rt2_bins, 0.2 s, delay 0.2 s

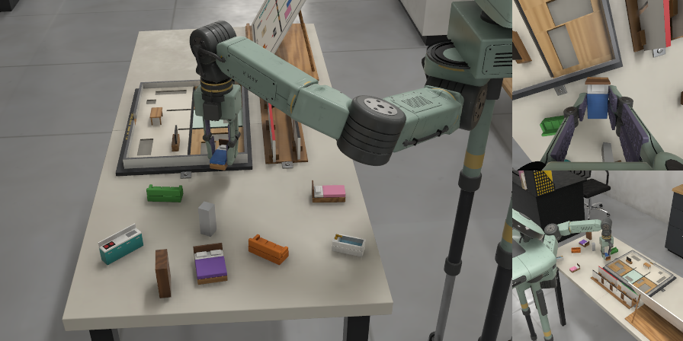R 712 25 72, 0 1 -100, -95 30 0, 32. Camera 661 1231 838, -1 -83 -56, -100 4 -3

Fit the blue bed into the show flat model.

0 128 104 128 128 128 68 196
